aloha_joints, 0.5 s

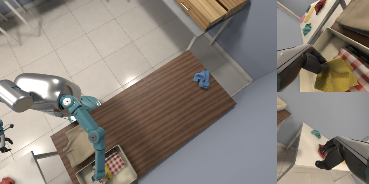R joints 47 83 -59 142 19 -50 70, 438 -263 193, 33 8 -94, 92 20 34, 33, tips 15 23 124, 21 70 126, 4 71 125. L joints 94 54 -116 52 136 -44 -74, 586 463 92, 5 19 -98, -65 75 11, 0, tips 14 -36 125, 22 -48 125, 4 -48 125. Torso joints 306. Base. Camera 246 754 1487, -29 -3 -96, -12 99 0
[1.640, 0.936, -2.026, 0.915, 2.366, -0.773, -1.291, 0.00, 0.014, -0.036, 0.125, 0.022, -0.048, 0.125, 0.004, -0.048, 0.125, 0.816, 1.440, -1.038, 2.482, 0.323, -0.876, 1.218, 0.34, 0.015, 0.023, 0.124, 0.021, 0.070, 0.126, 0.004, 0.071, 0.125, 0.306, 0.000, 0.000, 0.000]

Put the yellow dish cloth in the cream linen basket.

[1.576, 0.861, -2.007, 0.823, 2.370, -0.775, -1.299, 0.00, 0.021, -0.075, 0.104, 0.017, -0.023, 0.110, 0.005, -0.037, 0.118, 0.816, 1.441, -1.038, 2.482, 0.324, -0.875, 1.218, 0.35, 0.015, 0.022, 0.125, 0.021, 0.070, 0.126, 0.004, 0.071, 0.126, 0.306, 0.000, 0.000, 0.000]
